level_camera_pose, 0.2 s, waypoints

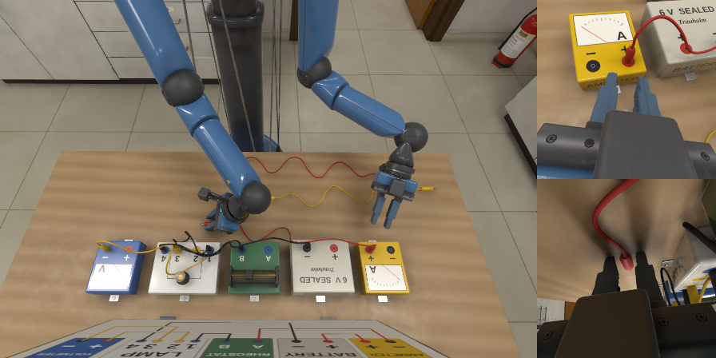R -161 759 276, -59 81 3, -4 0 -100, 23. L 294 684 253, -27 59 -76, -94 1 34, 23. Base. Camera 1577, 0 88 48, 100 0 0
R460690319441581503496500400023 L574671313473559424406501534023 B500500500

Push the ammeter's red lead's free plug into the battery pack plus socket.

R460690319441581502496500400000 L575667317473559424406501534023
